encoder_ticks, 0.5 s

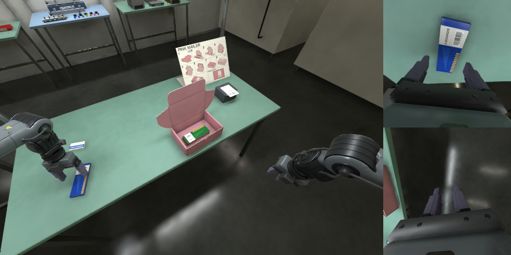R joints 107 59 -113 115 -68 -4 -1, 486 -291 143, 23 7 -97, -54 -82 -19, 30. L joints 98 68 -121 72 -83 17 -68, 391 573 59, -24 -9 -97, 35 -94 0, 81. Torso joints 384. Base. Head 8 52. Camera 234 10 710, 61 8 -79, 14 -99 0
3270,2714,759,3353,1275,2007,2038,30,3167,2820,666,2862,1108,2236,1275,81,384,0,0,2048,2138,2640

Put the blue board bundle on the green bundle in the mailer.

3270,2715,759,3353,1275,2007,2038,30,3124,2809,667,2852,1152,2237,1281,81,384,0,0,2048,2138,2640
